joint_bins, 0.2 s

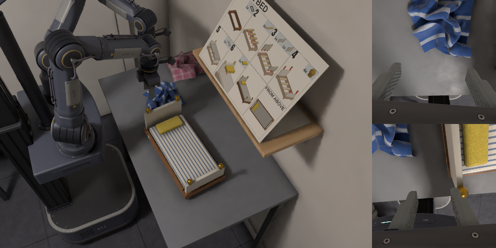R joints -61 25 -49 104 0 69 13, 384 -123 982, -9 0 -100, 1 -100 0, 44. L joints 3 42 51 91 -46 82 54, 442 31 972, -1 0 -100, -10 -100 0, 88. Torso joints 460. Base. Camera 138 -1022 2019, 25 54 -81, 91 -40 1

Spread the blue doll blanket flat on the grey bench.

128 128 128 128 128 128 128 103 135 132 133 135 121 123 109 190 128 128 128 128
